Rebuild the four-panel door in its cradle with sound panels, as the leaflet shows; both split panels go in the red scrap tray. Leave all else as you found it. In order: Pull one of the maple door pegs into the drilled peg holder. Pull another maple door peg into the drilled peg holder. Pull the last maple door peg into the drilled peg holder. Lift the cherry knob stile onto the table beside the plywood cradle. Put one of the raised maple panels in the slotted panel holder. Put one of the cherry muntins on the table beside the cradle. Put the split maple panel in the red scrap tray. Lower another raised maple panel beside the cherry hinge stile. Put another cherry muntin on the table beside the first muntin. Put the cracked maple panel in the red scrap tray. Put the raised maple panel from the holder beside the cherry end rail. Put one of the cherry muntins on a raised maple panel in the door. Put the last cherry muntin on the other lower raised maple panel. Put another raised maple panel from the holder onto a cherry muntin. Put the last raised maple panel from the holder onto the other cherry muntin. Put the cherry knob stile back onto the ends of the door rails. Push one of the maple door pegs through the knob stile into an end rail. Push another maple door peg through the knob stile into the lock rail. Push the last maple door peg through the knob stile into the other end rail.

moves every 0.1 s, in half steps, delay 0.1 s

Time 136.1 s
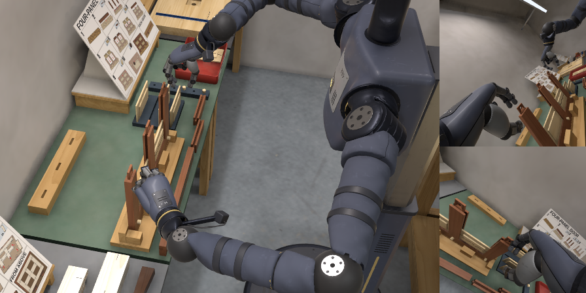C545 R488754565500600500402500517032t515523624i524570625m506570625r490540566l479539559e552715635 L476751464467570564532572438035t515478625i524428626m506428625r491460566l479461560e566715385

R442460418
R441486427
R445510439
R466530463e479506463
R488546487
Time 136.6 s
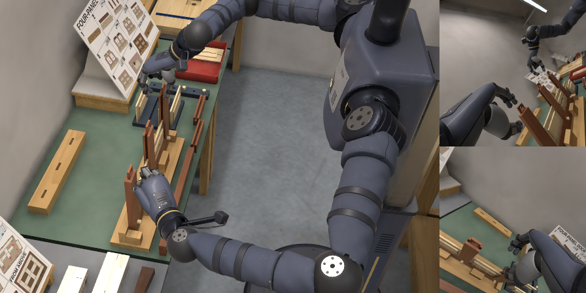C545 R473749546501600500401501517032t515523624i524570625m506570625r490540566l479539559e534714614 L476752464467570564532572438035t515478625i524428626m506428625r491460566l479461560e566715385

R497566501
R501588503
R501602503
R500606500e516546497
R500598500e513540494
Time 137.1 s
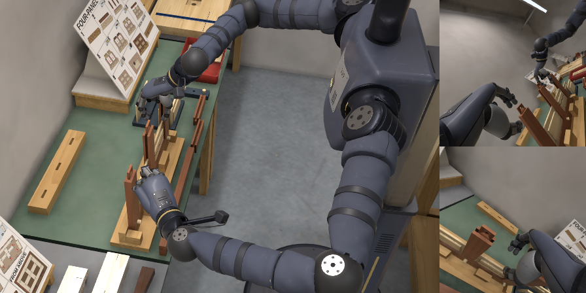C545 R472774545500600500402500517032t515523624i524570625m506570625r490540566l479539559e536725612 L476751464467570564532572438035t515478625i524428626m506428625r491460566l479461560e566715385

R502582501e513536494
R502558501e508524494
R501536503e506516496
R499516502
R500504500
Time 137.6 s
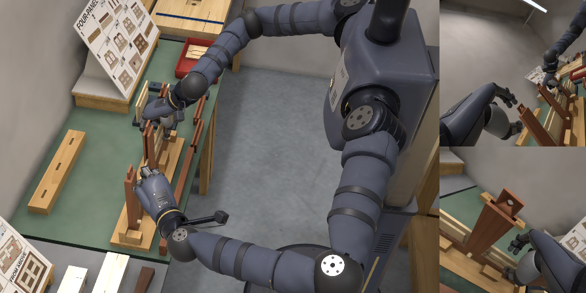C545 R472788545500600500402500517032t515523624i524570625m506570625r490540566l479539559e538731610 L476751464467570564532572438035t515478625i524428626m506428625r491460566l479461560e566715385

hold
hold
Rt500504500i500496500m500496500
Rt500505500i500495500m500495500
Rt500505500i500495500m500495500
Rt500504500i500495500m500495500
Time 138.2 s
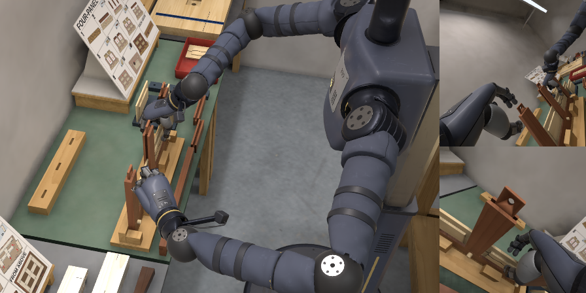C545 R472788545500600500402500517023t515528624i524566625m506566625r490540566l479539559e539731611 L476751464467570564532572438035t515478625i524428626m506428625r491460566l479461560e566715385

Rt500504500i500495500m500495500
Rt500504500i500495500m500495500
Rt500504500i500494500m500495500
Rt500504500i500494500m500495500
Rt500504500i500494500m500495500
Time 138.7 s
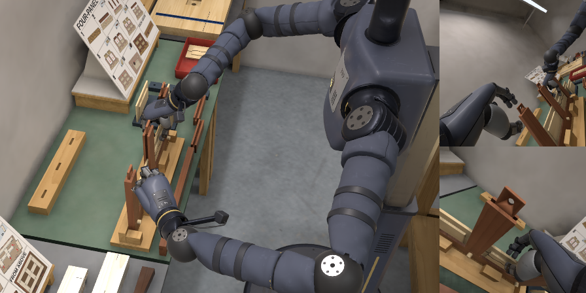C545 R472788545500600500402500517009t515533624i524558626m506558625r490540566l479539559e539731611 L476751464467570564532572438035t515478625i524428626m506428625r491460566l479461560e566715385

Rt500504500i500494500m500495500
Rt500504500i500494500m500495500
Ri499498500m500495500
Rt500504498i499497498m500499498
Rt501509496i498495497m499498497r500501498l500500498
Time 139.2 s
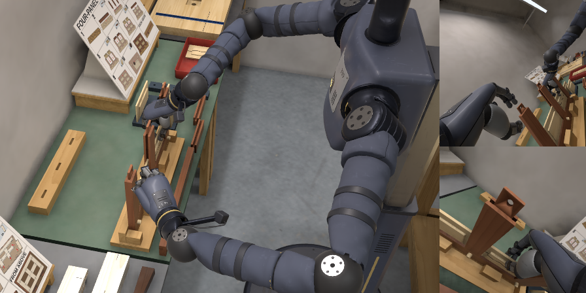C545 R472788545500600500402500517002t515535625i524552626m507553626r490540566l479539559e538731611 L476751464467570564532572438035t515478625i524428626m506428625r491460566l479461560e566715385

R500498500t501513495i499496497m499497497r500500497
R500484500i499497498l501500497
R500462500i499496497r500500497
R500432500i499494497m500497499r500500497l501501498
R502410501l500500498e486456510
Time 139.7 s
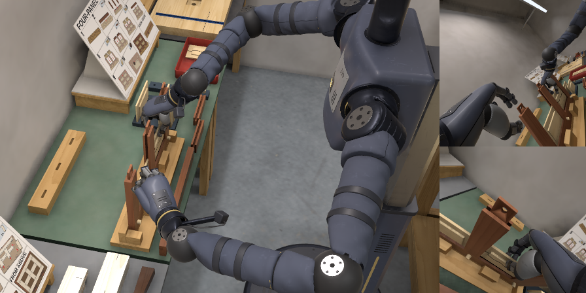C545 R472783545500600500402500517001t515537624i524553626m506553624r490540562l479539556e538730611 L476751464467570564532572438035t515478625i524428626m506428625r491460566l479461560e566715385

R502396501r500500497l500500498
R500392500
R501392498r500501497l500501498
R501392498e484446499
R501396498e484444497
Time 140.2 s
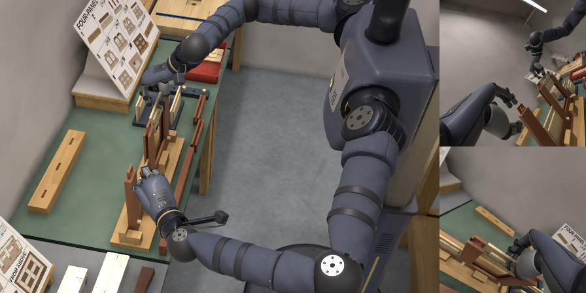C545 R472751545500600500402500517001t515537624i524553625m506554624r491541558l479541553e534715613 L476752464467570564532572438035t515478625i524428626m506428625r491460566l479461560e566715385

R500404500r499501499l500501498
R500430500
R500456500
R500478500r500501499
hold
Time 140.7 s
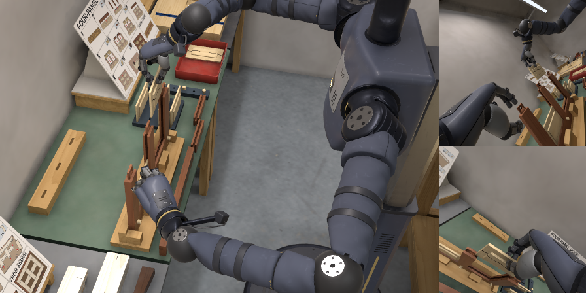C545 R472735545500600500402500517001t515537624i524553625m506554625r490541557l478542551e531707612 L476751464467570564532572438035t515478625i524428626m506428625r491460566l479461560e566715385

hold
hold
hold
R501482503
R501464509
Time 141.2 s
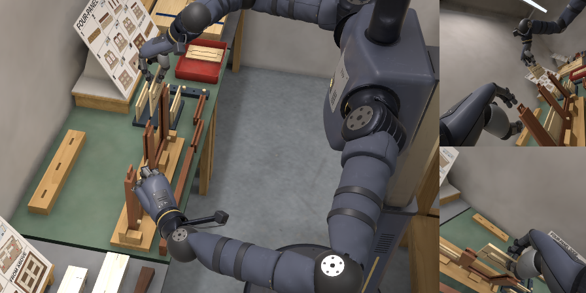C545 R472734545500600500402500517001t515537624i524553625m506554625r490542556l478542551e531706612 L476751464467570564532572438035t515478625i524428626m506428625r491460566l479461560e566715385

R506450532503496497500
R514448558505490493500
R517462584508482488500
R520488600510476482500e545486566
R521506605513474481500e549494566
